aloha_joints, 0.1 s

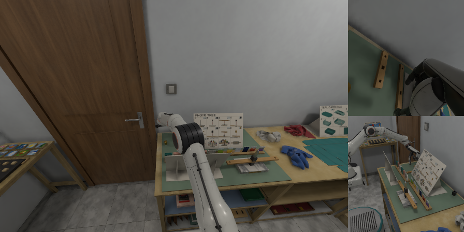R joints -14 48 70 -70 72 40, 775 7 83, -24 -39 -89, 87 -50 -2, 49, tips 21 18 177, 22 114 178, 9 62 105, -14 57 94, -30 55 84. Torso joints 527. Base. Camera 32 149 775, 84 -8 -53, -9 -100 0
[-0.238, 0.837, 1.218, -1.229, 1.248, 0.692, 0.36, 0.021, 0.018, 0.177, 0.022, 0.114, 0.178, 0.009, 0.062, 0.105, -0.014, 0.057, 0.094, -0.030, 0.055, 0.084, 0.527, 0.000, 0.000, 0.000]

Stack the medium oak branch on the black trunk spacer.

[-0.245, 0.866, 1.194, -1.299, 1.396, 0.573, 0.36, 0.021, 0.018, 0.177, 0.022, 0.115, 0.178, 0.009, 0.062, 0.105, -0.014, 0.057, 0.093, -0.030, 0.055, 0.084, 0.527, 0.000, 0.000, 0.000]
